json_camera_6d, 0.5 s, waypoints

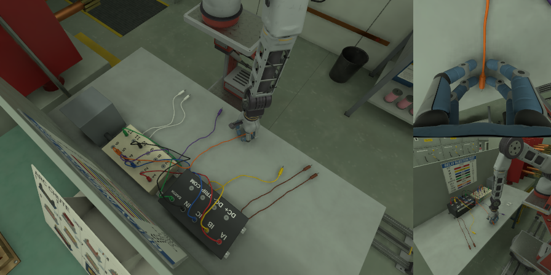R 169 -15 926, -1 47 88, -42 -80 42, 16, tips 18 -17 146, 18 16 145, -18 15 145, -18 -16 146. Base. Camera 830, 1 -45 -89
{"arm": {"position": [0.169, -0.015, 0.926], "rotation": [-0.906, 0.373, -0.203, -0.424, -0.801, 0.421], "gripper": 0.016, "thumb": [0.018, -0.017, 0.146], "index": [0.018, 0.016, 0.145], "middle": [-0.018, 0.015, 0.145], "ring": [-0.018, -0.016, 0.146]}, "base": [0.000, 0.000, 0.000]}

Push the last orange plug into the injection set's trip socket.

{"arm": {"position": [0.168, -0.010, 0.939], "rotation": [-0.905, 0.375, -0.201, -0.425, -0.805, 0.414], "gripper": 0.000, "thumb": [0.018, -0.010, 0.147], "index": [0.018, 0.011, 0.147], "middle": [-0.018, 0.011, 0.146], "ring": [-0.018, -0.010, 0.147]}, "base": [0.000, 0.000, 0.000]}
